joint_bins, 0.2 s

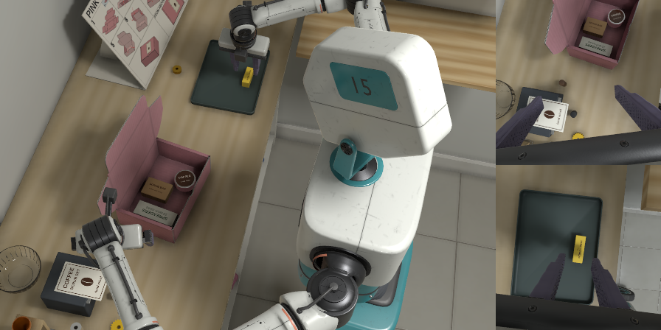R joints 98 72 -114 97 77 -79 115, 437 -493 906, 2 -24 -97, -100 -4 -1, 47. L joints 88 50 -83 96 97 -75 -20, 526 175 1019, 15 -34 -93, -91 -41 0, 128. Torso joints 409. Base. Camera 83 718 2399, 14 -51 -85, -95 -30 2

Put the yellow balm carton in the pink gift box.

132 125 114 123 129 139 127 86 128 128 128 128 128 127 128 255 127 128 128 128
